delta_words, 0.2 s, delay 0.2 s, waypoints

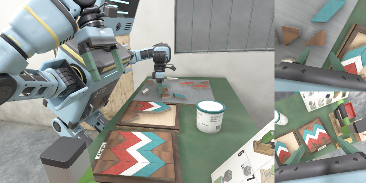R -87 113 453, 27 94 -21, -43 -8 -90, 110. L 117 375 964, -1 100 -1, -14 -1 -99, 65. Base. Camera 444, -3 36 93, 100 7 0

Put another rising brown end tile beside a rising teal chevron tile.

R right 0 L right 44 down 6 away 82 cw 1 B499500500
